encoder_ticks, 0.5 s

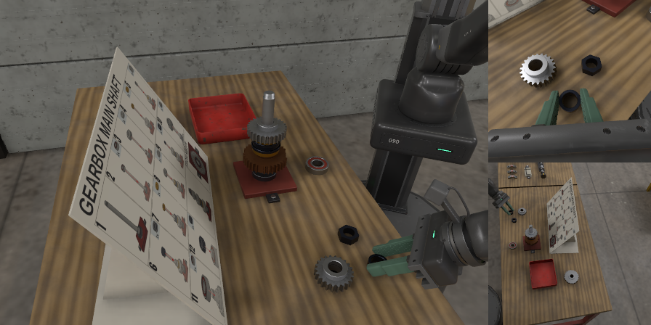R joints -9 62 65 -44 75 -51, 676 -106 19, -11 -69 -71, -99 16 0, 31. Torso joints 380. Base. Camera 1137 -200 537, -75 -23 -61, -31 95 2
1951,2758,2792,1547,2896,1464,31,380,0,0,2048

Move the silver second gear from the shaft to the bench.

1951,2751,2793,1548,2902,1458,91,380,0,0,2048
